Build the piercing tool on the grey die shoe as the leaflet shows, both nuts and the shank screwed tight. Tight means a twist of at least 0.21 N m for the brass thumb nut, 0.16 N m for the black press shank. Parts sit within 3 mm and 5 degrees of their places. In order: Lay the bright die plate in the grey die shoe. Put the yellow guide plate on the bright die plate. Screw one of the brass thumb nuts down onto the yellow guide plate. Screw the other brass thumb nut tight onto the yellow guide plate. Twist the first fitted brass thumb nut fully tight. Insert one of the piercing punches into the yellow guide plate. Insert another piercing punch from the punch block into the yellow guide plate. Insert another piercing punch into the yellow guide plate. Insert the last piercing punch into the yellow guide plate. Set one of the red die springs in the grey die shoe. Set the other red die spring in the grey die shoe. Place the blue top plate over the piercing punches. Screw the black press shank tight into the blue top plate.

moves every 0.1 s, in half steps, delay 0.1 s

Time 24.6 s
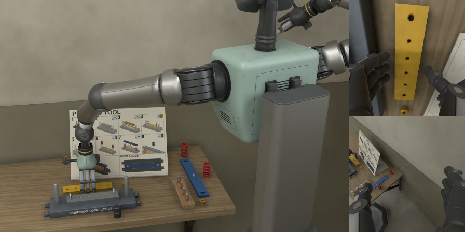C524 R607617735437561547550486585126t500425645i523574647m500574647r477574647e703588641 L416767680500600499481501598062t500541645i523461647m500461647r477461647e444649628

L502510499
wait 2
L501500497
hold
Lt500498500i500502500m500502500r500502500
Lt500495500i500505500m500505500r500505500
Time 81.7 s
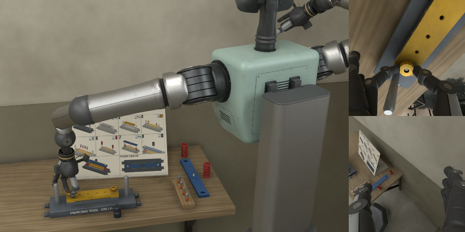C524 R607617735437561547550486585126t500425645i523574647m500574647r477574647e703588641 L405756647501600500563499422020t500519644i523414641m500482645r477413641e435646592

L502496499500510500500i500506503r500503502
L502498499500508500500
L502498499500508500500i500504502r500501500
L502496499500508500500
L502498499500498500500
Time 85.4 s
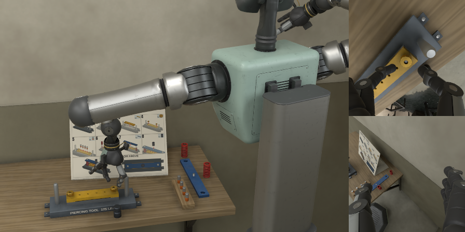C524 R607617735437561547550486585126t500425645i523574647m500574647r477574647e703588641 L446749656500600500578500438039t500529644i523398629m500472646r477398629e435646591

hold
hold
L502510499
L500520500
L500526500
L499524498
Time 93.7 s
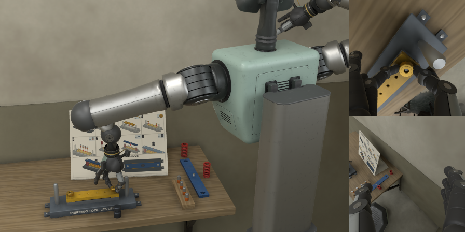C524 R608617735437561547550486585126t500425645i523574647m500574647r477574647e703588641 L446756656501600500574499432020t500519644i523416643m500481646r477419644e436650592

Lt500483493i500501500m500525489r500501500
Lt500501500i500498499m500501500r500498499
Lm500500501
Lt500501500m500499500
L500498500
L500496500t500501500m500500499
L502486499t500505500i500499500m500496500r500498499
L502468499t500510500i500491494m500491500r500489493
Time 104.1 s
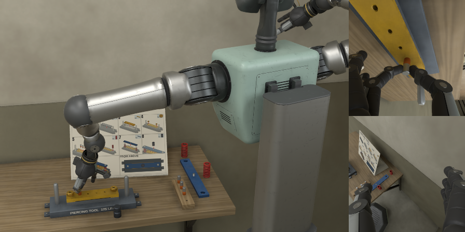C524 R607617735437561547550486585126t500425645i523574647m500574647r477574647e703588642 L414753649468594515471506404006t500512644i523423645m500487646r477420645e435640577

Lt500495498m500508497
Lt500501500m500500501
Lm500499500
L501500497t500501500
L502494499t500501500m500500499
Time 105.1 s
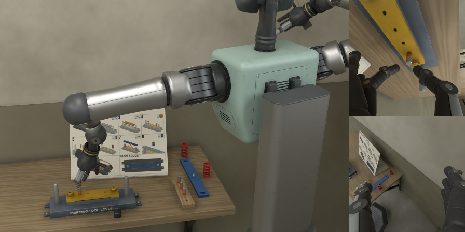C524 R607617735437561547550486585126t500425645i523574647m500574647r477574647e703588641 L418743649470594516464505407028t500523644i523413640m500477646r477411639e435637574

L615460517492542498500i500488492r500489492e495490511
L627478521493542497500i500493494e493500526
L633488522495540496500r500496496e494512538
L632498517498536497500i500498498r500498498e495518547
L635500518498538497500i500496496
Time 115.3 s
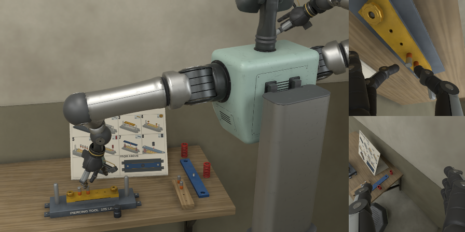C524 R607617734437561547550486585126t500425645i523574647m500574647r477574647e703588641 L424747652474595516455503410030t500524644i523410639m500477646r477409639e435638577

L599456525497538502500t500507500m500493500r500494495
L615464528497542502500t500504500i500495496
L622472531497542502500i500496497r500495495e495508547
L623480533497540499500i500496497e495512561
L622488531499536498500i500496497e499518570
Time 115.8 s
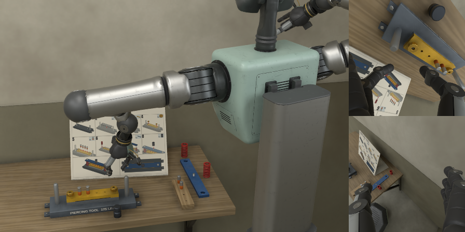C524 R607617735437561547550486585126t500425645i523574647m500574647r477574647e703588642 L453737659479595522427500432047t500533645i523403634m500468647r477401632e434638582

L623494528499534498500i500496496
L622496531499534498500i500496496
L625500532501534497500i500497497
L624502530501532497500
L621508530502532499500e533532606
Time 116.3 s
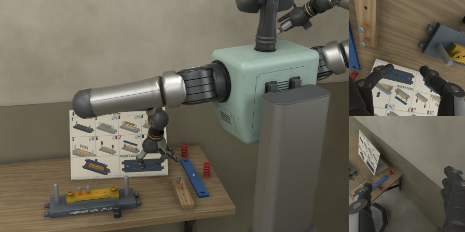C524 R607617735437561547550486585126t500425645i523574647m500574647r477574647e703588642 L486736668489595527409501459047t500533645i523398629m500468647r477398629e436645604

L618514529503534501500e539534601
L600530524506532501500e542542573
L572552514507528503500
L541558507505520504500
L514548500504510502500
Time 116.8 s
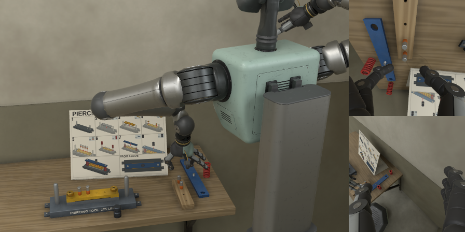C524 R608617735437561547550486585126t500425645i523574647m500574647r477574647e703588641 L511743674495594532401501484047t500533645i523398629m500468647r477398629e446656626

L502532499503504501500
L498514497
hold
hold
hold
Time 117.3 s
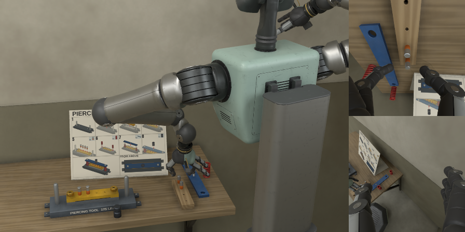C524 R608617735437561547550486585126t500425645i523574647m500574647r477574647e703588641 L513750675496594534401500489047t500533645i523398629m500468647r477398629e447661624

hold
hold
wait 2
L498514497t500497500m500503500
L498530494t500496500m500505500
L498540494t500496500
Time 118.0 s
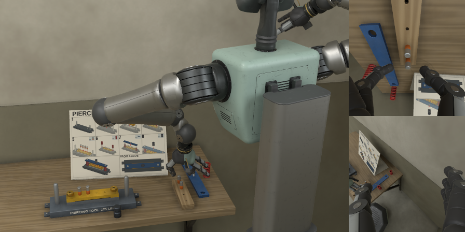C524 R608617735437561547550486585126t500425645i523574647m500574647r477574647e703588642 L513752675496594534401500489047t500533645i523398629m500468647r477398629e447661623

L498540497t500495500m500505500
L499532498t500496500m500505500
L501522497t500496500m500505500
L501510497t500496500m500505500
Lt500496500m500505500
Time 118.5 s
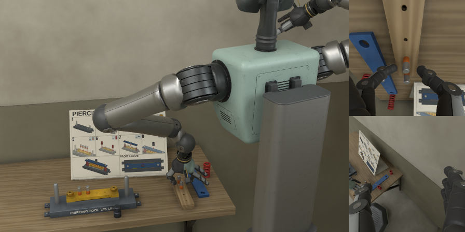C524 R608617735437561547550486585126t500425645i523574647m500574647r477574647e703588642 L513761674496594534401500489035t500528645i523398629m500475646r477398629e448665620

Lt500496500m500505500
Lt500496500m500505500
Lt500496500m500505500
Lt500496500m500505500
Lt500496500m500505500
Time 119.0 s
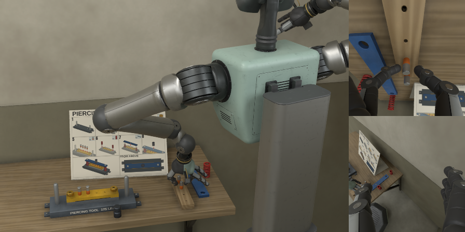C524 R608617735437561547550486585126t500425645i523574647m500574647r477574647e703588642 L513761674496594534401500489022t500522645i523398629m500482647r477398629e448665620

Lt500496500m500505500
Lt500496500m500505500
Lt500496500m500505500
Lt500498500m500501500
Lt500492497i500501501m500514494r500501501
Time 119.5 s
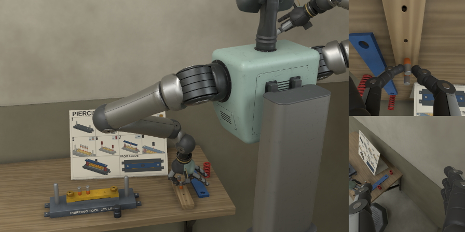C524 R608617735437561547550486585126t500425645i523574647m500574647r477574647e703588642 L513761674496594534401500489012t500517645i523398629m500488647r477398629e448665620

Lt500481491i500505504m500531482r500503503
Lt500471483i500506505m500543468r500505504
L499494498t500471483i500506505m500542468r500506505
L499474498t500470483i500506505m500542468r500506505e497486509
L493452497499496498500i500506505r500506505
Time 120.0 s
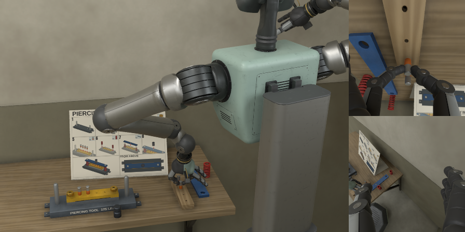C524 R608617735437561547550486585126t500425645i523574647m500574647r477574647e703588642 L513761674496594534401500489007t500515644i523403633m500490646r477402633e448665620

L473434492496484498500i500507505r500507505
L448422484496472498500t500472484i500507504r500507504
L428412479494462499500i500507504r500507504e473440499
L414412476496456501500i500507504r500507504e468408507
L403418474496454501500i500507504r500507504e462382494
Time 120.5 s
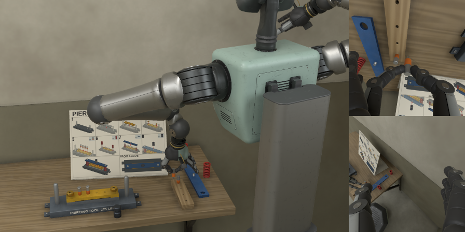C524 R608617735437561547550486585126t500425645i523574647m500574647r477574647e703588642 L503743671492595531404501472006t500514643i523413640m500490646r477412639e443655620

L392432469496454501500i500507503r500507504e463390462
L386452466498458501500m500543467r500507503e468428423
L377466464498462501500i500504502
L376482463498466501500
L375494464499468503500
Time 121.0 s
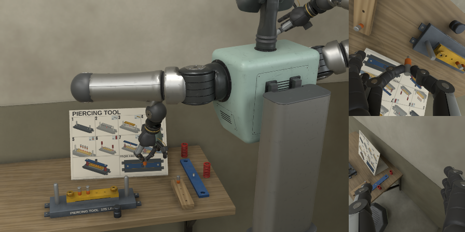C524 R608617735437561547550486585126t500425645i523574647m500574647r477574647e703588641 L477728665482595524421500439006t500514643i523421644m500490646r477420644e434633605

L376502465502470503500
L380510465502470503500
L387528468502468503500
L402550472503468505500
L433568480503472505500
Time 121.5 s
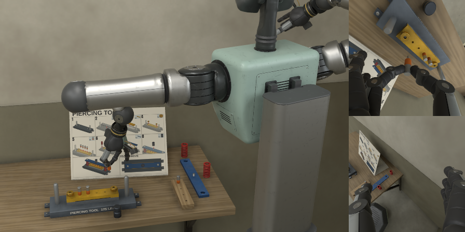C524 R607617735437561547550486585126t500425645i523574647m500574647r477574647e703588642 L441730655473595517445499417006t500514643i523422645m500490646r477422645e433631581

L469574490503480505500
L488562496502488503500
L499540498501494502500
L503518498
L503504498
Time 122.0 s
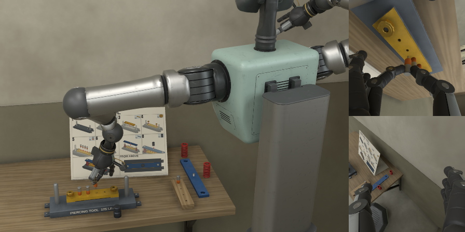C524 R607617735437561547550486585126t500425645i523574647m500574647r477574647e703588642 L430746652468594513460499409006t500514643i523422645m500490646r477422645e434637583

hold
hold
hold
hold
L503498501
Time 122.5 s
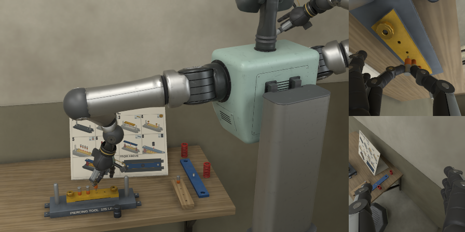C524 R607617735437561547550486585126t500425645i523574647m500574647r477574647e703588642 L431747652468594513460499409006t500514643i523422645m500490646r477422645e434637583

hold
hold
hold
L502502499
L502506499503500501500
L502508499
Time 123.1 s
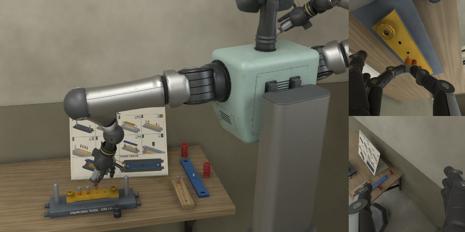C524 R607617735437561547550486585126t500425645i523574647m500574647r477574647e703588642 L431748653468594514460499409006t500514643i523422645m500490646r477422645e434637584

L502508499
L502508499
L502508499
L502508499
L502508499
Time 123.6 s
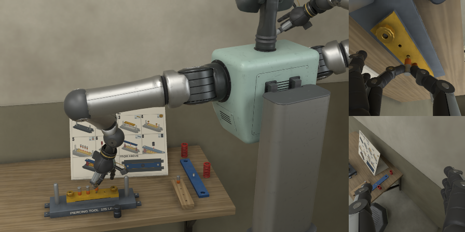C524 R607617735437561547550486585126t500425645i523574647m500574647r477574647e703588642 L431750653468593514460500408006t500514643i523422645m500490646r477422645e434638584

L502508499502502499500
L502508499
L501508497
L501508497e499498510
L502506499
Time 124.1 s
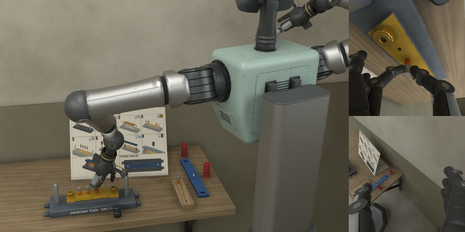C524 R607617735437561547550486585126t500425645i523574647m500574647r477574647e703588642 L431753653468594515459501409006t500514643i523422645m500490646r477422645e434639584

hold
hold
hold
hold
hold
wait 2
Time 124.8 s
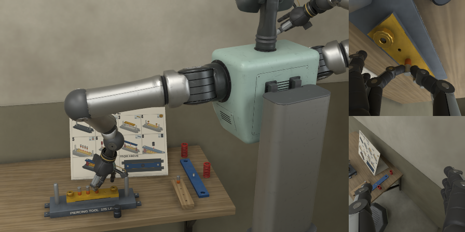C524 R607617735437561547550486585126t500425645i523574647m500574647r477574647e703588642 L431753653468593515459501409006t500514643i523422645m500490646r477422645e434639585

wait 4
Lt500481491m500531481
Lt500495498m500508497
Lt500501500m500500501
Lm500499500
L501500497t500501500
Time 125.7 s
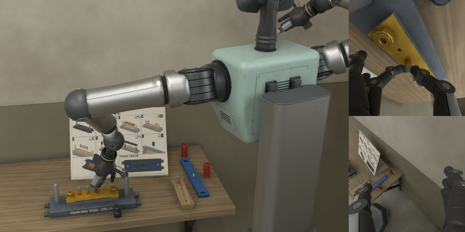C524 R607617735437561547550486585126t500425645i523574647m500574647r477574647e703588642 L431753653468593515459501409010t500516644i523422645m500489647r477422645e434639585

L501494497m500500499
L502476499t500504500i500497499m500497499r500497499
L506456501500502500500t500510500i500488493m500489499r500489495
L532448512497514499500t500514501i500486492m500485500r500486492
L563448523496528498500t500515501i500486492m500485500r500484490
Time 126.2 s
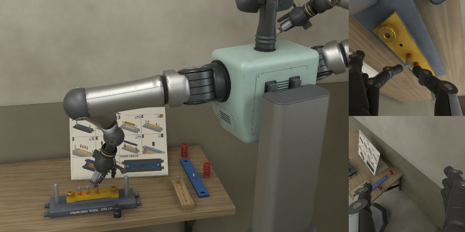C524 R607617735437561547550486585126t500425645i523574647m500574647r477574647e703588642 L432747653469594516457501410021t500521644i523416643m500483646r477416642e434637583

L592452537496542498500t500513501i500487491m500488501r500485490
L609458545497548495500t500508500i500489492r500489492
L620468550497548495500t500503500i500492493r500493495e497500564
L622480548498544497500e504504584
L620488550499542498500t500499500r500497497e509508595
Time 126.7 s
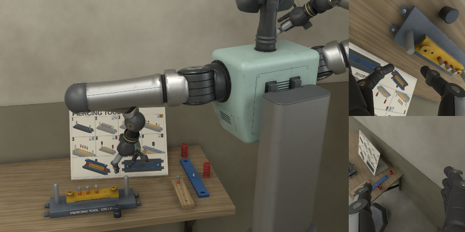C524 R607617735437561547550486585126t500425645i523574647m500574647r477574647e703588642 L459737664480595523425500433048t500535645i523399631m500469647r477400632e433636592

L623492550499540498500
L624498549501538497500
L624502549502536499500r500497497
L619508548503536501500r500497498e540524606
L612518545503538501500e546524597
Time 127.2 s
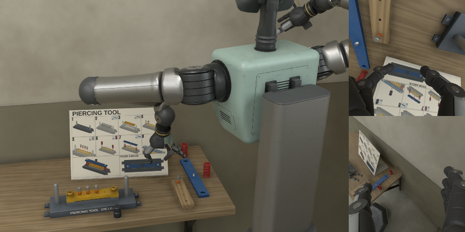C524 R608617735437561547550486585126t500425645i523574647m500574647r477574647e703588642 L493736678490595529406501465048t500534645i523398629m500468647r477400632e438640619

L587540533504534502500r500497497
L561558522505528504500r500499499
L530558509504518502500
L508544502503508501500
L499522496
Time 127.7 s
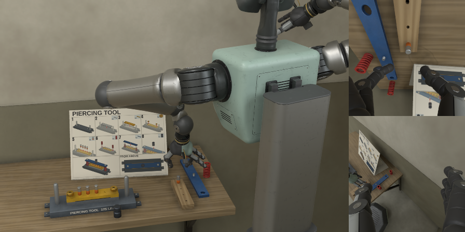C524 R608617735437561547550486585126t500425645i523574647m500574647r477574647e703588641 L511748685496594533401499489048t500534645i523398629m500468647r477397629e448650635

L499508496
hold
L499498498
hold
hold
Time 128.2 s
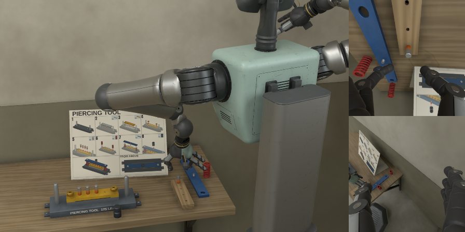C524 R608617735437561547550486585126t500425645i523574647m500574647r477574647e703588641 L510750685496594534401499489048t500534645i523398629m500468647r477398629e449652634

hold
L498498497
hold
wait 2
L499516496t500497501m500504500
L497532495t500495501m500505500
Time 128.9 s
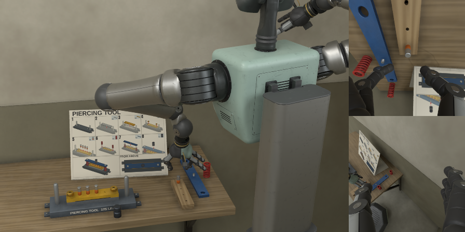C524 R608617735437561547550486585126t500425645i523574647m500574647r477574647e703588641 L510750685496594534401500489048t500534645i523398629m500468647r477398629e448652634

L497540495t500495500m500505500
L496538498t500495500m500506500
L498534497t500494500m500506500
L501524497m500506500
L501512497t500494500m500506500
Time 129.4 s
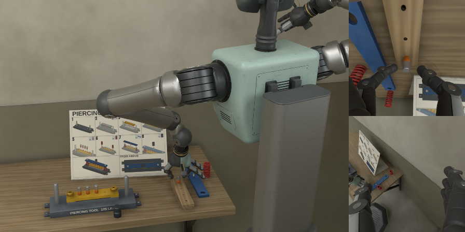C524 R608617735437561547550486585126t500425645i523574647m500574647r477574647e703588641 L510761685496594534401499489033t500527645i523398629m500476647r477398629e449657632

Lt500494500m500506500
Lt500494500m500506500
Lt500494500m500506500
Lt500494500m500506500
Lt500494500m500506500
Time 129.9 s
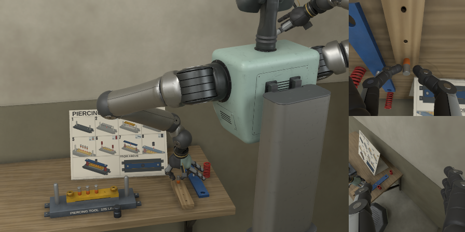C524 R608617735437561547550486585126t500425645i523574647m500574647r477574647e703588641 L510762685496594534401500489017t500520645i523398629m500484647r477398629e450658632

Lt500494500m500506500
Lt500494500m500506500
Lt500491496i500501501m500514493r500501501
L499498498500502500500t500480490i500504504m500532481r500505504
Lt500471482i500506505m500544466r500506505
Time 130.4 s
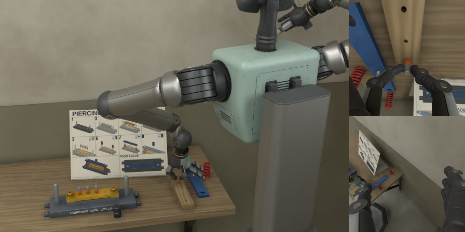C524 R608617735437561547550486585126t500425645i523574647m500574647r477574647e703588641 L510761685496594534401500489009t500515645i523398629m500488647r477398630e450658632

Lt500470481i500506505m500544466r500506505
Lt500470482i500506505m500545466r500506505
Li500506505r500506505
L501492497i500507505r500507505e498492504
L501474497r500507505e496484505
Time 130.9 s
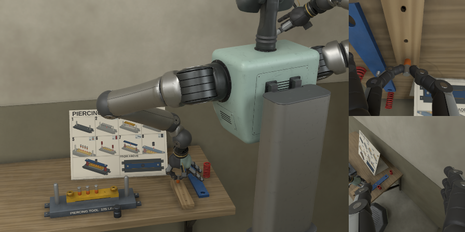C524 R608617735437561547550486585126t500425645i523574647m500574647r477574647e703588641 L510761685496594534401500490006t500513644i523406637m500489647r477406637e450658632

L495456496499496498500r500504503e491478501
L478438488498484497500i500504503r500503502e484468494
L459426479496470498500i500505503r500501500e477458491
L442416471496458498500e477450487
L429412466493450497500i500501500r500501500
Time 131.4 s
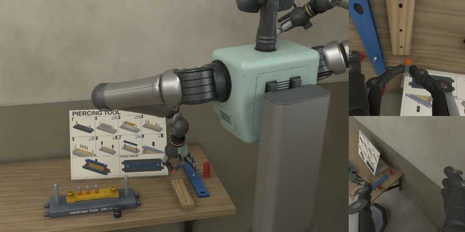C524 R608617735437561547550486585126t500425645i523574647m500574647r477574647e703588641 L504747682493595531403501475006t500513644i523414642m500489647r477413641e446650631

L417418462494446499500i500501500m500545465r500504502e472430476
L407432459496448501500i500502501r500506503e471410471
L399450454496452501500i500504502r500506503e472422451
L392464450498456501500e471450421
L388480448499460503500i500503501r500504502e470476405
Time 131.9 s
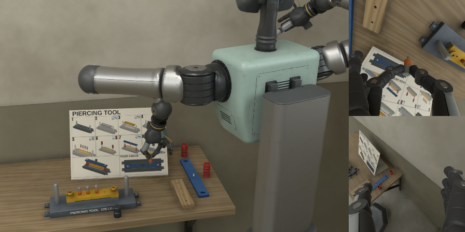C524 R608617735437561547550486585126t500425645i523574647m500574647r477574647e703588641 L479729672481596521425500434006t500513644i523417643m500489646r477418643e438631621

L387492446499464503500e479490401
L391504448499466503500i500503501r500503501e485498406
L390514451502464503500e495502414
L401534456503464505500
L417554462503464505500
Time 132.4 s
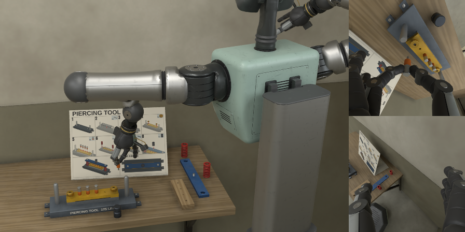C524 R607617734437561547550486585126t500425645i523574647m500574647r477574647e703588642 L449729659473595514452499412006t500513644i523421645m500489646r477422645e433628595

L447568475502470506500
L475568488503478505500
L494556494502488503500
L499538496501494502500
L502518496
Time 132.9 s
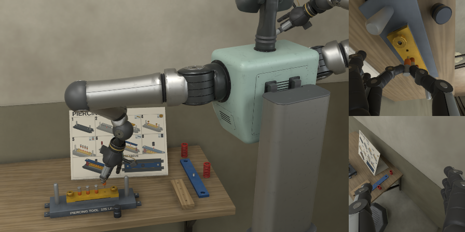C524 R607617735437561547550486585126t500425645i523574647m500574647r477574647e703588642 L439746654467594509471499404006t500513644i523422645m500489646r477422645e433635593

hold
hold
L502498499
hold
hold
L503498501
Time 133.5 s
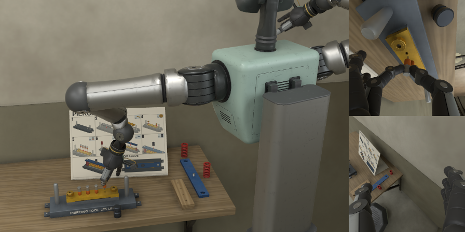C524 R607617735437561547550486585126t500425645i523574647m500574647r477574647e703588642 L439747654467594509472499404006t500513644i523422645m500489646r477422645e433636593

L503498501
hold
hold
L502500499
L502504499504500499500
L501506497507502500500
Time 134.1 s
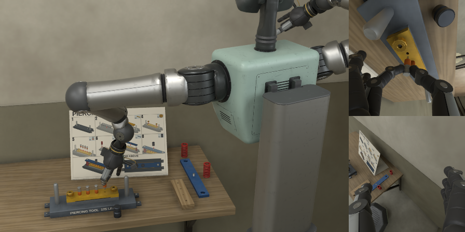C524 R607617735437561547550486585126t500425645i523574647m500574647r477574647e703588642 L439747654467594509472499404006t500513644i523422645m500489646r477422645e433636594

L499508496507502500500
L499508498
L499508498
L502508499502500499500
L502510499
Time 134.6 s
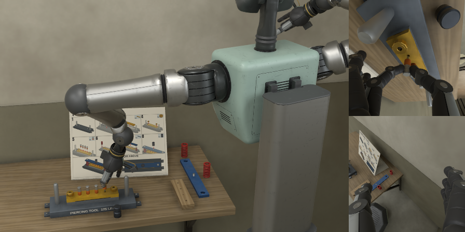C524 R607617734437561547550486585126t500425645i523574647m500574647r477574647e703588642 L439750654467593513471503404006t500513644i523422645m500489646r477422645e433637591

L502508499
L502508499
L502508499
L501508497
L501506497
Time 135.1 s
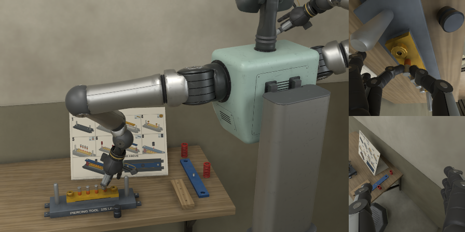C524 R607617735437561547550486585126t500425645i523574647m500574647r477574647e703588642 L439753654467594514471504404006t500513644i523422645m500489646r477422645e434638591

L502504499
L502502499
hold
hold
hold
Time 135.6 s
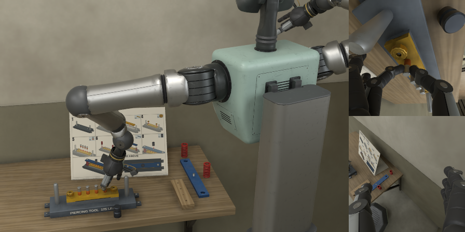C524 R608617735437561547550486585126t500425645i523574647m500574647r477574647e703588642 L439753654467593514471504404006t500513644i523422645m500489646r477422645e434638592

Lt500472484m500546464
hold
hold
hold
hold
hold
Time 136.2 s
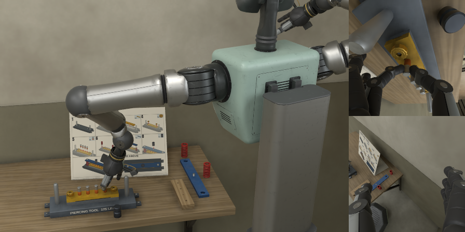C524 R608617735437561547550486585126t500425645i523574647m500574647r477574647e703588642 L439753654467593514471504404006t500513644i523422645m500489646r477422645e434638592

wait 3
L501504497t500478489m500537476
Lt500492497m500514494
Lt500501500m500500501
L501502497m500499500
L501500497t500501500
L502494499m500500499
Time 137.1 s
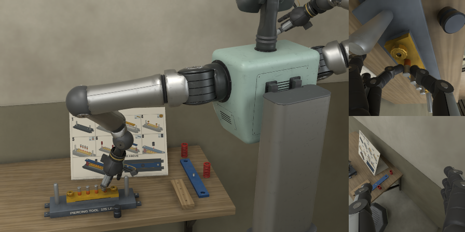C524 R608617735437561547550486585126t500425645i523574647m500574647r477574647e703588642 L439754654467593514471504404010t500515644i523422645m500487648r477422645e434639592

L502476499t500503500m500499499
L504458502500504500500t500508500i500492496m500493499r500492496
L524450518502518496500t500513500i500486492m500488499r500486492
L548452540503532491500t500513500i500486492m500487500r500486492
L567466571502540492500t500513500i500487491m500488500r500487491e498488544
